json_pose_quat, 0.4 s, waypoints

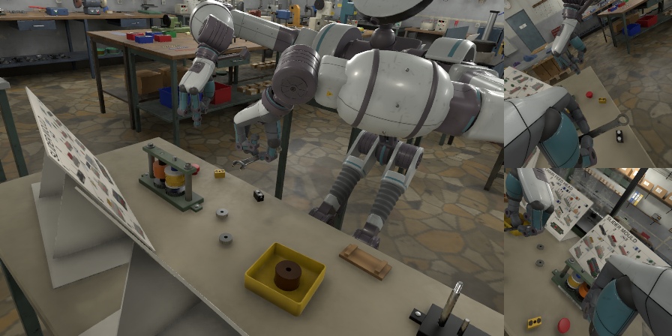R 687 -268 168, 5 1 -100, 97 25 5, 0, tips 30 54 100, 26 59 154, 8 55 93. L 714 -14 154, -11 4 -99, -5 100 5, 0, tips 25 -44 134, 27 -70 134, 9 -55 84. Base. Camera 1280 444 514, -68 -57 -47, -67 74 7
{"right": {"position": [0.687, -0.268, 0.168], "rotation": [0.016, 0.612, 0.791, 0.016], "gripper": 0.000, "thumb": [0.030, 0.054, 0.100], "index": [0.026, 0.059, 0.154], "middle": [0.008, 0.055, 0.093]}, "left": {"position": [0.714, -0.014, 0.154], "rotation": [0.052, 0.027, -0.998, -0.022], "gripper": 0.000, "thumb": [0.025, -0.044, 0.134], "index": [0.027, -0.070, 0.134], "middle": [0.009, -0.055, 0.084]}, "base": [0.000, 0.000, 0.000]}

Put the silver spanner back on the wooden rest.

{"right": {"position": [0.695, -0.293, 0.170], "rotation": [0.003, 0.575, 0.818, -0.001], "thumb": [0.030, 0.055, 0.099], "index": [0.026, 0.059, 0.153], "middle": [0.008, 0.054, 0.094]}, "left": {"position": [0.706, 0.038, 0.156], "rotation": [0.044, 0.172, -0.984, -0.012], "thumb": [0.026, -0.054, 0.129], "index": [0.028, -0.062, 0.131], "middle": [0.009, -0.056, 0.081]}}
